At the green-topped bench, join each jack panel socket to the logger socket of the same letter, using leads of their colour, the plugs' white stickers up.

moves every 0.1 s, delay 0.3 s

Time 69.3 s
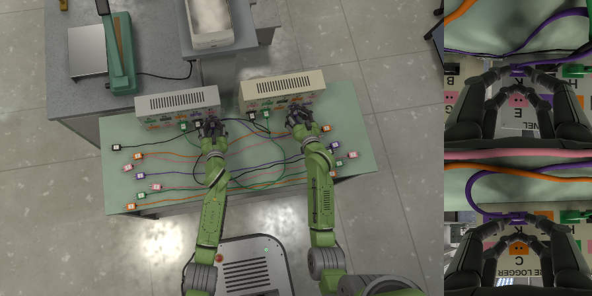C576 R570772358485544589401500484018t518483646i518517646m482506645r482495646e581751225 L492772345491544589400500490017t518516646i518483645m482495647r482504648e486748213

R498499507 L498498507
R498499508t500512495i500482493m500484492r500516492 L498498509
R498499510t500515494i500479492m500481490r500519490 L498499510
R498499510t500517492i500476489m500478487r500522487 L498499510
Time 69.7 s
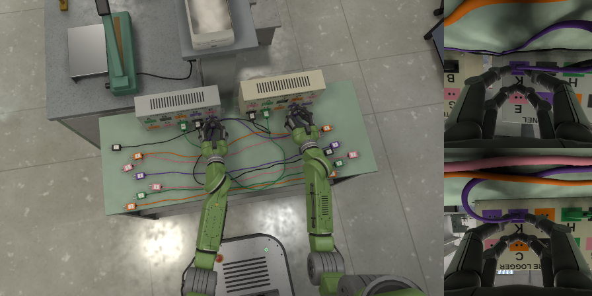C576 R570772358485534593401500485018t518483646i518517646m482506645r482495646e581752223 L492772345491535593400500491017t518516646i518483645m482495647r482504648e486750211

R498500510t500519492i500473488m500475485r500525485 L498499511
Rt500522490i500470485m500472482r500528482 L498500511
Rt500524489i500467483m500469480r500531479 L498500510
R499500506 L499500506
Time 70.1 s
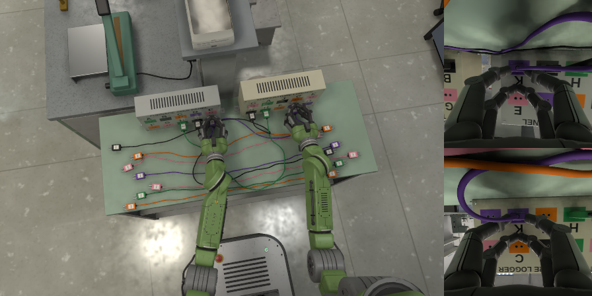C576 R570772360486535593401500485017t519484646i518517646m482506645r482495645e581752226 L492772347491535593400500491017t518516645i518483645m482495647r482504648e486749213

R499500502 L499500503
R499500502m500470480 L499500503
hold
hold
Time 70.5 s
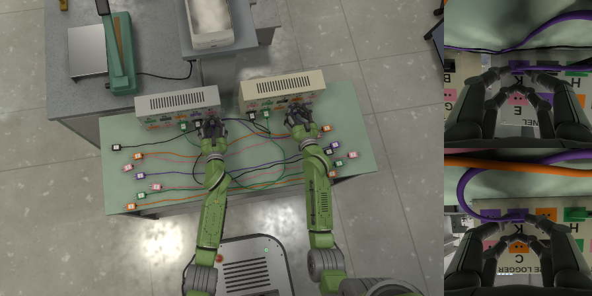C576 R570772360486535593401500485017t519484646i518517645m482505645r482495645e581752226 L492772347491535593400500491017t519516645i518483645m482495647r482504648e486749213

R499500502t500518492i500475489m500476486r500524486 L499500503t500482493i500526489m500528483r500471482
R500500501t500506498i500491497m500491496r500509496 L500500502t500494498i500509497m500510495r500489495
R500499500t500499500i500501500m500501500r500499500 L500499501t500501500i500500501m500499500r500501500
R500498499t500499500m500501500r500499500 L499498499500500500500i500499500m500499500
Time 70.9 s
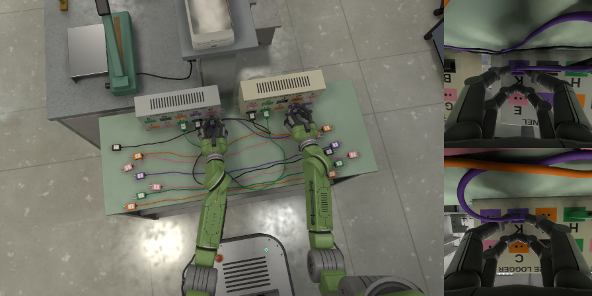C576 R570772360486535593401500485017t519484646i518517645m482505645r482495645e581752226 L492772347491535593400500491017t518516645i518483645m482495647r482504648e486750213

R500494496497499500500t500498500i500501500m500501500r500499500 L500495496497500500500t500501500i500498500m500499500r500502500
R501489492493500499500t500498500i500501500m500502500r500498500 L500490492493500499500t500502499i500498499m500499499r500502499
R502485485488501498500t500495500i500505500m500507500r500493500 L501486486489500499500t500506500i500495500m500494499r500506499
R503485479485502498500t500491500i500510500m500517500r500483500 L500486480486499499500t500512501i500489501m500484499r500515499
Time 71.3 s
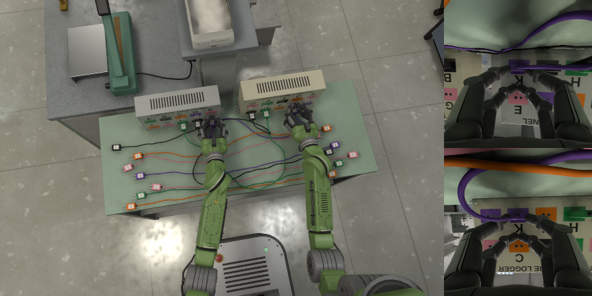C576 R570772360485535592401500484021t519482646i518519646m482507646r482493646e581752225 L492771347491536593400500491021t519518646i518481646m482492648r482506648e486750212

R505488477487506498500t500493501i500508501m500516501r500483501 L495490476487497498500t500509501i500491501m500483500r500519499
R506495478489511499500t500498501i500503501 L490495474489493498500t500504501i500495501
R507499480491514500500t500501500r500494500 L483498475491488499500t500499500i500501500m500494500r500508500
R509499482493515500500 L478500476493484499500t500497500i500503500
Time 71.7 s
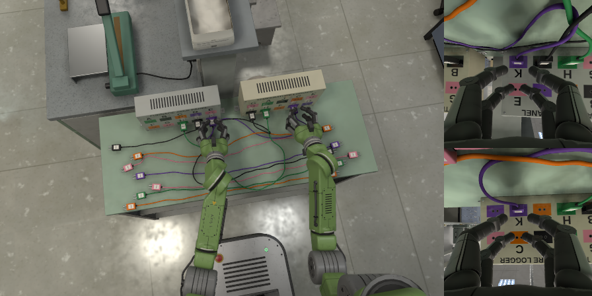C576 R571767353488551585401500487035t519474646i518525646m482518646r482483646e581749224 L492766340491550586401500490037t519527646i518474646m482483647r482515647e486746211

R510500482493516500500m500501500 L474500477495481499500
R510499482493516500500m500501500 L472500477495481498500
R510499482494516501500 L471500476495481498500
R510499481495516501500 L471500475495481498500
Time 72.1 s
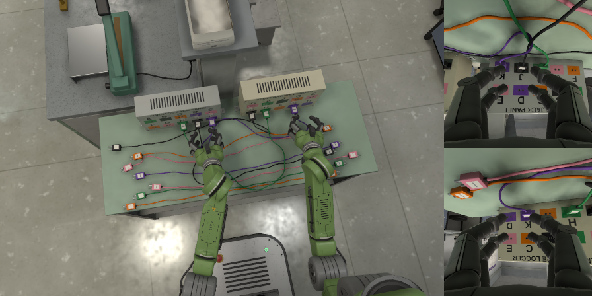C576 R575766346503560580400500504036t519474647i518527647m482525647r482474647e580747221 L485766331480559578403500475039t519527646i518472647m482474647r482526647e486744207

R511499481497516501500 L471500474496481498500
R510499481499516500500 L470499474497480498500
R510500480499516500500 L470500473498480499500
R510499480499515500500 L470500473499481500500
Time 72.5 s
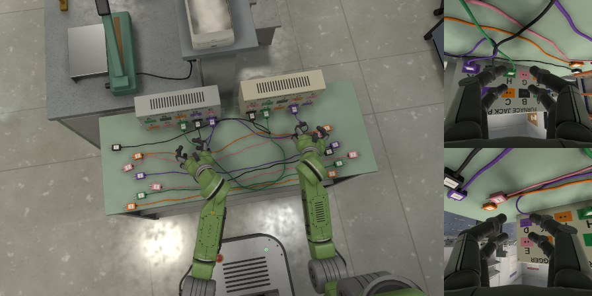C576 R581766337523567570405500531036t519474646i518526647m482526647r482474646e580745220 L471766319460566564416501446036t519526646i518474647m482474647r482526647e485742205

R511499480500515500500 L471500473499481500500
R511500480500516500500 L470500473499480500500
R510500481500516500500 L471500473500480500500
R510500481500516500500 L471500473500481501500
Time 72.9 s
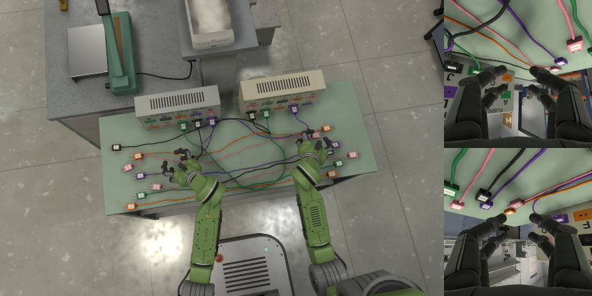C576 R586766328538568563414500552036t519474646i518526647m482526647r482474646e580744217 L458766307445568549434501425036t519526646i518474647m482474647r482526647e484741203

R510500480500516500500 L471499473499481501500
R510499480499515500500 L471499473499481500500
R511499480499515500500 L471500473500481500500
R511500480500516500500 L471500473500480501500
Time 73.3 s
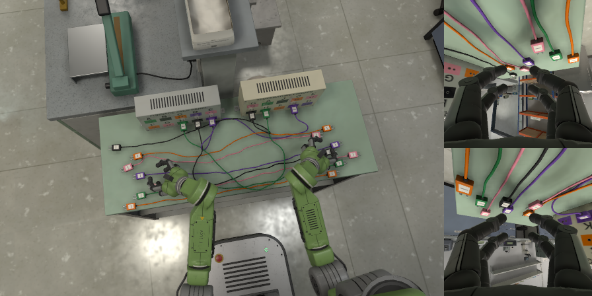C576 R591766320552568552429499571036t519474646i518526647m482526647r482474646e580743216 L445766295434568531458500409036t519526646i518474647m482474647r482526647e484740201

R510500480500516500500 L473499473500480501500
R510500480500516500500 L476499475500481500500
R509502481499516500500 L481503477500481500500
R507504484499516500500 L485505480500481500500
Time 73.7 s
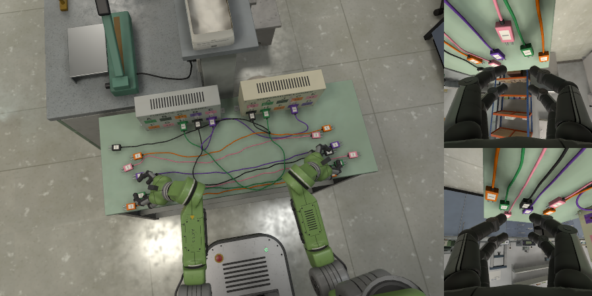C576 R595766311562568539447499585036t519474646i518526647m482526647r482474646e580742216 L432766283428568511486500401036t519526646i518474647m482474647r482526647e483740201

R505508487500515500500 L490508485500482500500
R504512490500514500500 L494510490499483500500
R502510495500511500500 L498509494499487500500
R501506498500507500500 L500506497500491500500
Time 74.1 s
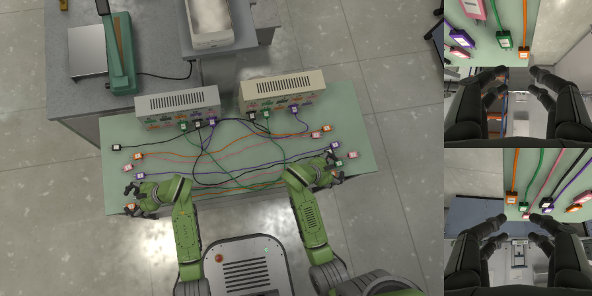C576 R599768303569568523469500595036t519474646i518526647m482526647r482474646e580741217 L424768274428569490514501401036t519526646i518474647m482474647r482526647e483739204

R501503498 L500503498
hold
L501499499500500500500
L501499499
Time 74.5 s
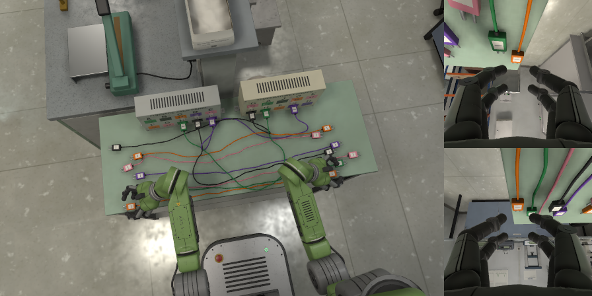C576 R600772301572568513482500598036t519474646i518526647m482526647r482474646e579741220 L423772271431568477531500405036t519526646i518474647m482474647r482526647e481738210

hold
hold
hold
R503508500500501500500 L496508499
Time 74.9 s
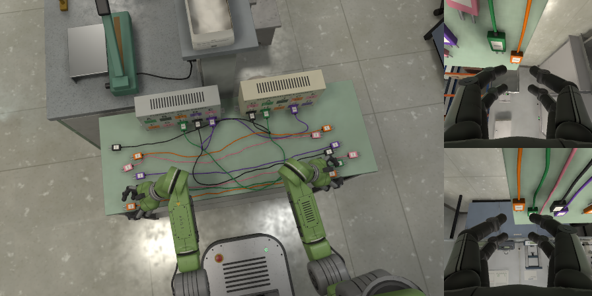C576 R600772301572568513482500598036t519474646i518526647m482526647r482474646e579741220 L424772271431568477531500405036t519526646i518474647m482474647r482526647e481738210

R506516501500502500500 L492516498
R506518501 L493518498
R504516501 L497516499
R502510500 L499510499
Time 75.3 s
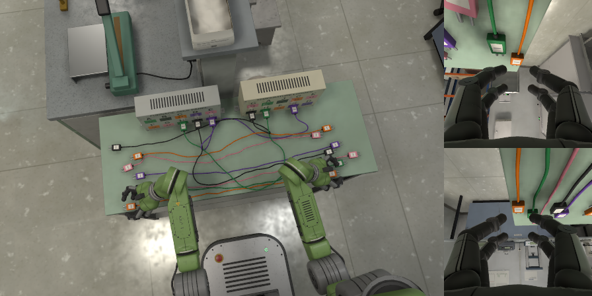C576 R601774301572568512483500599036t519474646i518526647m482526647r482474646e579741221 L422774271431568477531500405036t519526646i518474647m482474647r482526647e481738210

hold
hold
hold
hold
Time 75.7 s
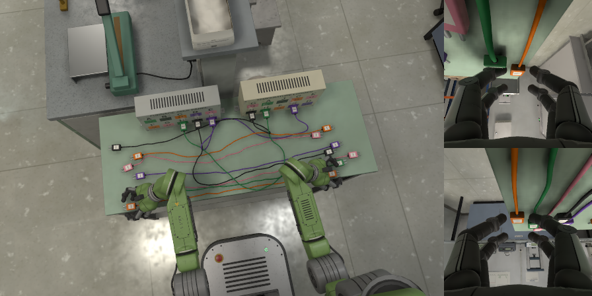C576 R602780302572568512484500599035t519474646i518526646m482526647r482474646e579743221 L421780271431568477531500405036t519526646i518474647m482474647r482526647e481740210

Rt500502500i500497500m500497500r500502500 Lt500498500i500503500m500504500r500496500
Rt500505500i500495500m500495500r500505500 Lt500495500i500505500m500506500r500494500
Rm500495500
Rt500504500i500495500m500495500r500505500 Lt500495500i500505500m500506500r500494500
Rt500504500i500494500m500495500r500505500 Lt500495500i500505500m500506500r500494500
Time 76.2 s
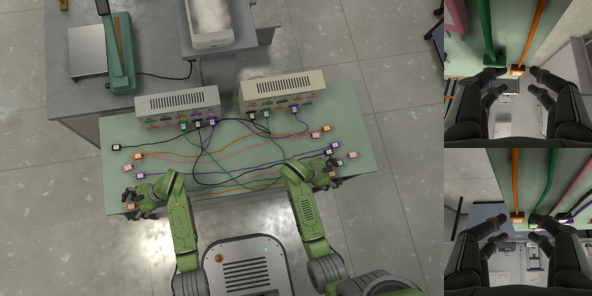C576 R602780302572568512484500599035t519474646i518526647m482526647r482474646e579743221 L421780271431568477531500405036t519526646i518474646m482474647r482526647e481740210

Rt500504500m500495500r500505500 Lt500495500i500505500m500506500r500494500
R500501498t500504500i500494499m500495500r500505500 Lt500495500i500505500m500506500r500494500
Rt500504500i500493499m500495500r500505500 Lt500501500i500500499m500506500r500494500
Rt500505500m500495500r500505500 Li500500499m500506500r500494500
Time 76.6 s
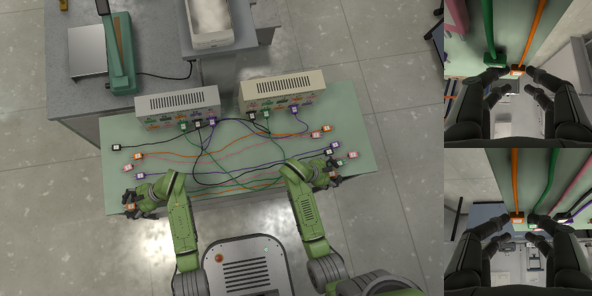C576 R602780302572568512484499599026t519480646i518523647m482519647r482480646e579743221 L421780271431568477531500405024t519519646i518480646m482482647r482518647e481740210

Rt499499500i500499499m500495500r500505500 Lm500506500r500494500
Rm500495500r500505500 Lm500506500r500494500
Rm500495500r500505500 Lt500499500m500502499r500498499
Ri500499500m500495500r500505500 Lt500491497i500511497m500511494r500489494
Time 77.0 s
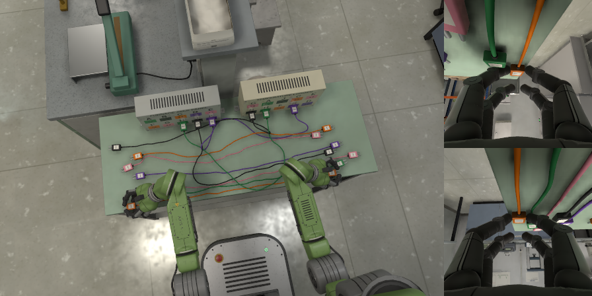C576 R602779302572568512484499599021t519484647i518521647m482513647r482486647e579743221 L421780271431568477531500405023t519519647i518480646m482489647r482512647e481740210

Ri500499500m500495500r500505500 Lt500487495i500517494m500516491r500484491
Ri500499500m500494500r500505500
Rm500494500r500506500
Rm500494499r500507499
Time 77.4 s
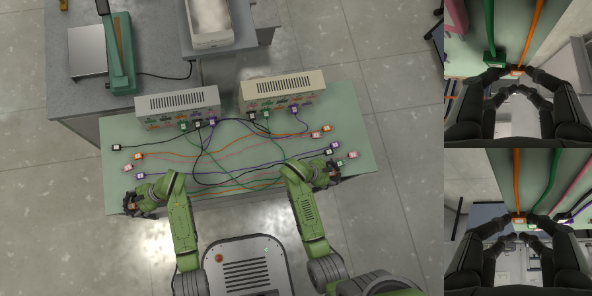C576 R602780302572568512484499599023t518482647i518521647m482508647r482492647e579743221 L421780271431568477531500405021t519518646i518481646m482494646r482507646e481740210

Rt500505498i500493498m500490495r500509495
Rt500515494i500479492m500477486r500522487
Rt501500500i500499500m500494498r500505498
Rt500508497i500486495m500482491r500518491
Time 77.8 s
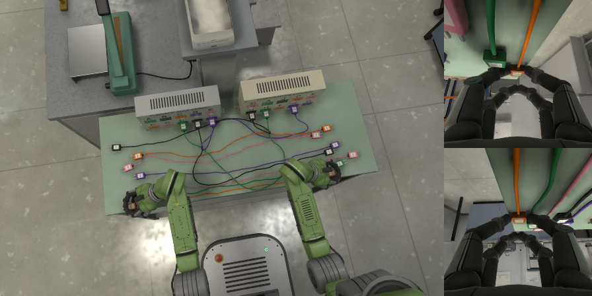C576 R602780302572568512484500599023t518482647i518521647m482506649r482493648e579743221 L421780271431568477531500405019t519516646i518482646m482495645r482506645e481740210

Rt500517492i500473488m500470481r500530482
R500500498t500524488i500466482m500463473r500538474 L500498499
R500495499m500463474 L500494499
R500489499500499500500t500522489i500467483 L501489500500501500500
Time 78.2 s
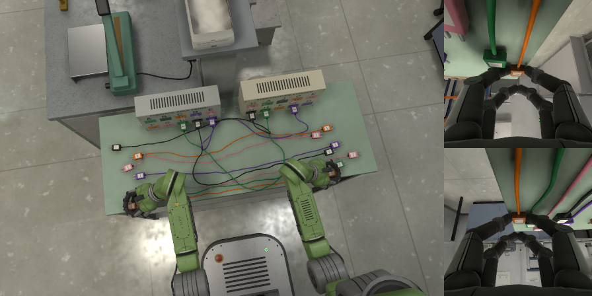C576 R602780302572568512484500599020t518484646i518520646m482505648r482494648e579743221 L421780271431568477531500405019t519516646i518482646m482495645r482506645e481740210

R498481502500496500500 L502482503500505500500
R495476505500492500500 L503478506500509500500
R491475509500487500500 L504476511500513500500
R487478513500484500500 L506479516500517500500
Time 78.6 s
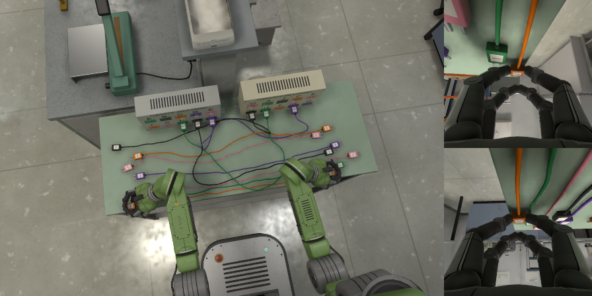C576 R602778302572568512483500599017t518486645i518519646m482504647r482495647e579742220 L421777271431568478531500405019t519516646i518482646m482495645r482506645e481740210

R484485518500483500500 L507484521500519501500
R481491521500482500500 L508490525500519501500
R480496522500482500500 L508496527501519500500
R481498522501483500500 L508499528501520500500
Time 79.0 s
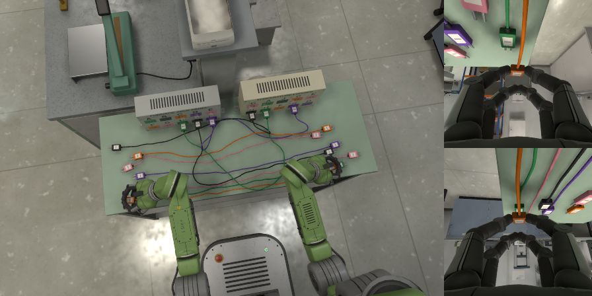C576 R598768306569568525466500594017t518486646i518519646m482504647r482495647e579741219 L423768276428569491512500401019t519516646i518482646m482495645r482506645e482739207

R481499522501482500500 L508499527500520500500t500489496i500518493m500516492r500484492
R480499521501482500500 L509499526500519500500t500486495i500521491m500519490r500481490
R480500521500482500500 L509499527501519500500t500484493i500524489m500522487r500478487
R481500522500482500500 L509499527501520500500t500481492i500527487m500525485r500475485
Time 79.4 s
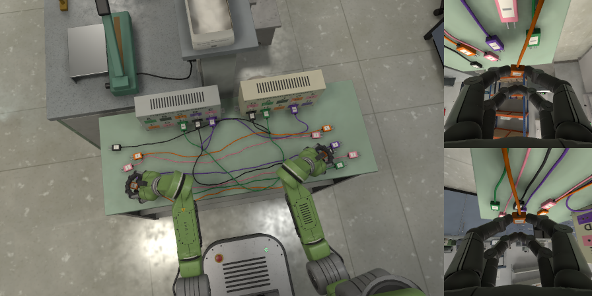C576 R590766317560568541443500582017t518486646i518519646m482504647r482495647e578742221 L426766289428568512483500401019t519516646i518482646m482495645r482506645e482740207

R481499522500482500500 L508499527500520500500t500479491i500530485m500528483r500472483
R481500522501482501500 L508500527500519500500t500477489i500533483m500531480r500469480
R480499522501482501500 L508500527500519499500i500533482
R480499522500482500500 L509499527501520499500m500530480
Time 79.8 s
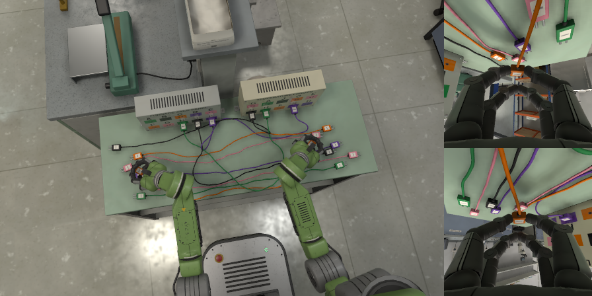C576 R580766327547568556423501564017t518486646i518519646m482504647r482495647e578743222 L430766302434568532456500410018t519516646i518482645m482495645r482505645e482740207

R481499521500482500500 L509499526501520500500
R482499520500482501500 L509499524500519500500
R482499518501482501500 L508499521500519500500
R483500515501482500500 L509499519501520500500
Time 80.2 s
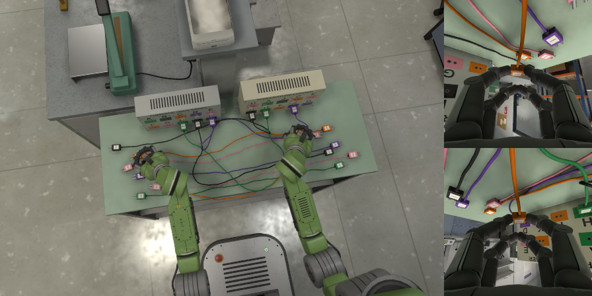C576 R571766337531568566409501542017t518486646i518519646m482504647r482495647e577743225 L433766315447569550432500427017t519515646i518482645m482495645r482505645e481741210

R485502513500482500500 L507502515501520500500
R488504511500482500500 L506504512500519500500
R492507509500483500500 L504509510500519500500
R495511507500484500500 L502511508500518500500t500484493i500526489m500523487r500477487
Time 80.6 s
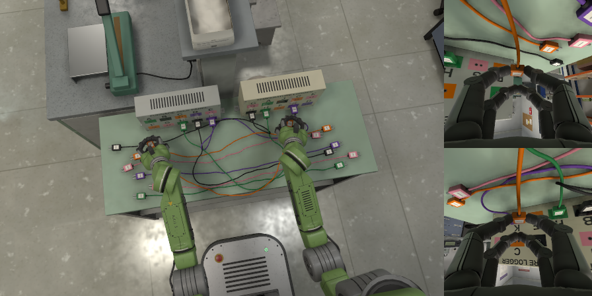C576 R563766346512568572401500516017t518486646i518519646m482504647r482495647e576743229 L438766325463568563414500449017t519515646i518482645m482495645r482505645e480741213

R498510504500488501500 L500509504500514500500t500490496i500517494m500514493r500486493
R500506502501492501500 L500506502501509500500t500491497i500516495m500513494r500487494
Li500516494
R500500499 L500500499500501500500m500514493r500486493
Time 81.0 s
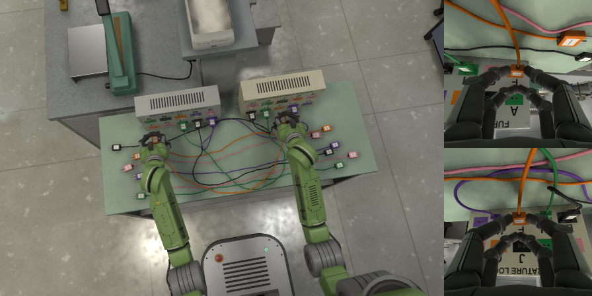C576 R558769350494569572400501491017t518486646i518519646m482504647r482495647e577744231 L440769330482568571403500475017t519515646i518482645m482495645r482505645e477741215

hold
hold
R501503504500501500500 L499502503500495500500
R502505508 L498504506501491500500
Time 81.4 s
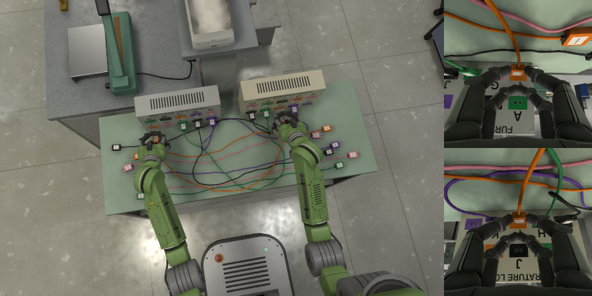C576 R558771351488568572401500484017t518486646i518519646m482504647r482495647e578744231 L440771331487568572401500483019t519516647i518482646m482495646r482506646e476742215

R501503508500501500500 L499503507501493500500
R500500506 L499501506
R499500505 L499500505
R499499504501500500500 L499499505501500500500
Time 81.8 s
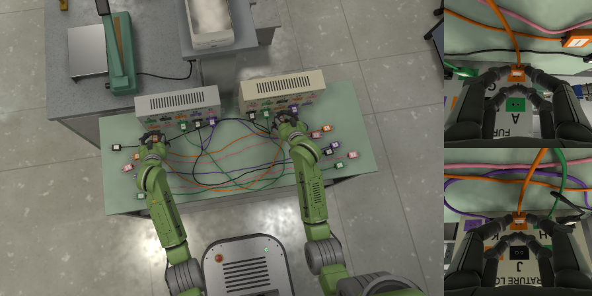C576 R558772353488568572401500484017t518486646i518519646m482504647r482495647e578744233 L439772333483568571403500477019t519517647i518482646m482495646r482506645e476742216

R500499503506500501500 L500499503506500501500
R500499501512500501500 L501499501511500503500
R500499498517500502500 L501499498515500504500
R500500497519500503500 L501500497518500505500
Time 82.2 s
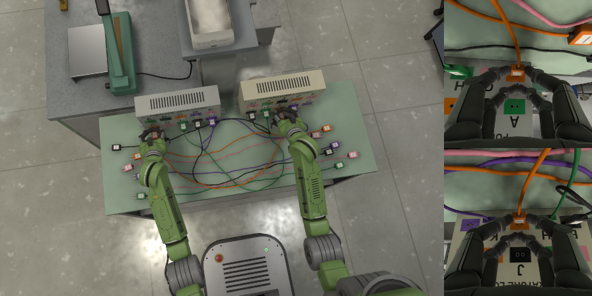C576 R558773356489568572401500485017t518486646i518519646m482504647r482495647e577744235 L438773335481567571403500474019t519517647i518482646m482495646r482506645e476742219

R501500497519500503500 L501501497519500505500t499488495i501517493m500516492r500484492
R501500497518500503500 L501500497518500505500t499490496i501516494m500514493r500486493
R500499499512500502500 L500499499512500503500i501516494
R500499502 L500499501t500490496i501516494
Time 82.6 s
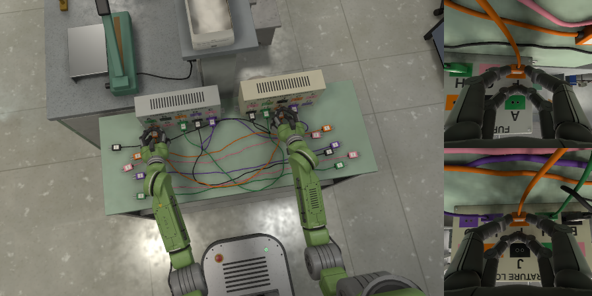C576 R557773356487550585401500485017t518486645i518519645m482504647r482495647e579749227 L438772336478551583403500474018t519516647i518482646m482495646r482506645e478747211

R499498505 L500499504
R499498507 L499500506
R499498509 L499500508
R498499511 L499500509t500489496i500517493m500516492r500484492
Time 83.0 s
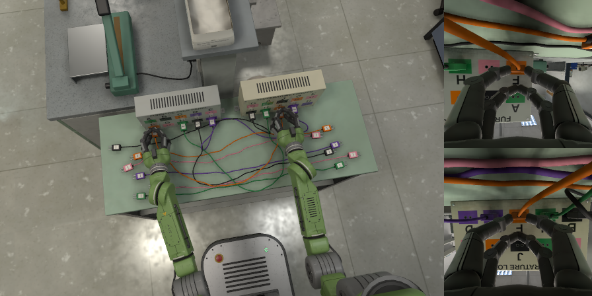C576 R557772356486535593401500485017t518486645i518519645m482504647r482495647e580752222 L439772336476534591403500474018t518516646i518482646m482495646r482506645e480750206

R498500511 L499500509t500486494i500521491m500519489r500481489
R498499511 L498500510t500483493i500523490m500522487r500478487
L498500510t500481491i500526488m500525485r500475485
L499500509t500479490i500529486m500528482r500472482
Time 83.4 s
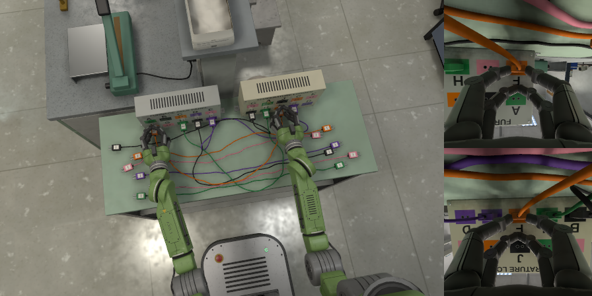C576 R557772358486535593401500485017t519486645i518519645m482504647r482495647e579752225 L438772338476535591403500474018t519517646i518483645m482495646r482506645e479750209

R499500506 L499500506t499477489i500532484m500531480r500469480
R500500503 L500500502
R500500503 L500500502
Lt500477489
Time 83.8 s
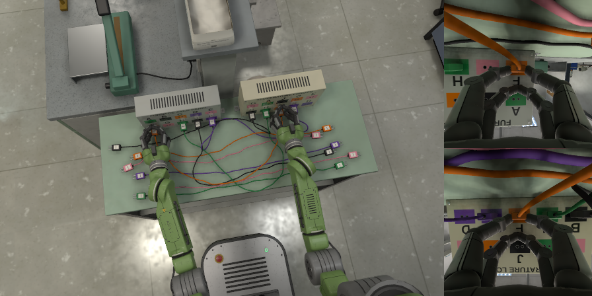C576 R557772358486536592401500485017t519486645i518519645m482504647r482495647e579751226 L438772338476535590403500474017t519516646i518483645m482495645r482505645e479750210

hold
R499500504
Rt500517492i500475489m500471482r500529482 Lt500482492i500525489m500524486r500476486
R500500503t500506498i500491497m500489495r500511495 L500500502t500494498i500509497m500509496r500491496
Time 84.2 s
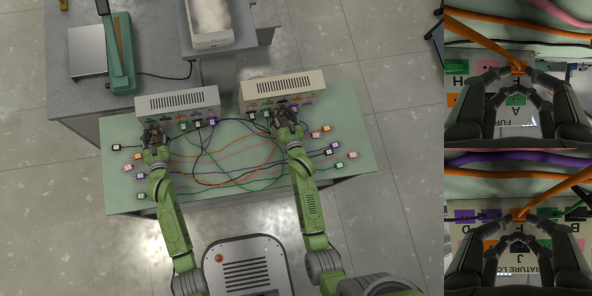C576 R557772358486535592401500485017t519486645i518519645m482504647r482495647e579751225 L438772338476535591403500474017t518516646i518483645m482495645r482505645e479750209

R500500502t500499500i500500501m500501500r500499500 L500499501t500501500i500500501m500499500r500501500
R500500500t500499500i500501500m500501500r500499500 L500499500t500501500i500499500m500499500r500501500
R500498499t500498500i500501500m500501500r500499500 L500498499500500500500t500501500i500499500m500499500r500501500
R501495496497500500500t500498500i500501500m500501500r500499500 L501494496497500499500t500502500i500498500m500498500r500502500
R502490491493501499500t500494500i500505500m500506499r500494499 L502490492493500498500t500506500i500494500m500493500r500507500
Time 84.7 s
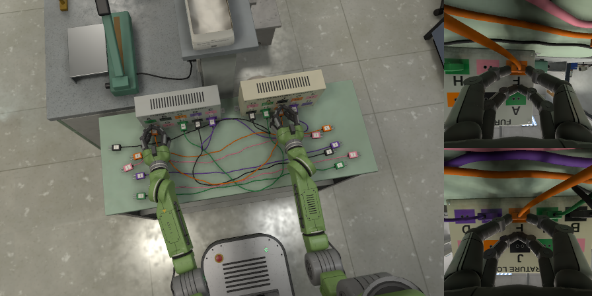C576 R557772358486535593401500485020t519484646i518520646m482506648r482493648e579752224 L438772338476535591403500474020t519518646i518482646m482494646r482507646e479750209

R503486485489502498500t500488501i500512501m500516499r500484499 L502486486489499497500t500511500i500489500m500483500r500517500
R504485481486503498500t500490501i500510501m500519499r500482499 L502485481487497496500t500507501i500492501m500484501
R506490479486508499500t500496501i500506501r500487500 L502489478488492496500t500502500i500496501m500488501r500512501
R508496481489513500500t500501500i500501500m500507500 L501494478489487497500i500501500
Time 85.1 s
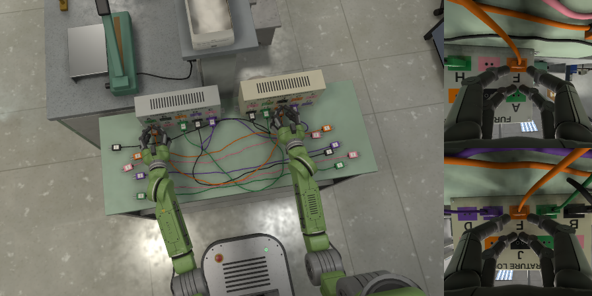C576 R558769356487541590401500486028t519479646i518524646m482510647r482490647e579751224 L439770336477542588403500474029t519522646i518478646m482489646r482511646e480749208

R510498486492517500500i500498500m500502500r500498500 L499498481492484497500i500503500m500497500
R511498491493519500500i500496500 L498499485494482497500t500499500
R511499494494519500500i500495500 L497499488495481497500
R512499497495519501500 L495499489495481497500
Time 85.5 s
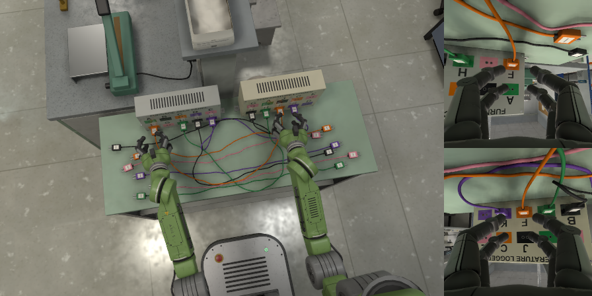C576 R561766348500557582400500500042t519473647i518531647m482526647r482475647e579747223 L439766327468557576408500461039t519527646i518472646m482475647r482525647e481745207

R513500498494519501500 L495499489495482497500
R513499498495518502500 L495500488496482497500
R512499497496518502500 L495499487497481497500
R512500496497519501500 L495499487498481498500
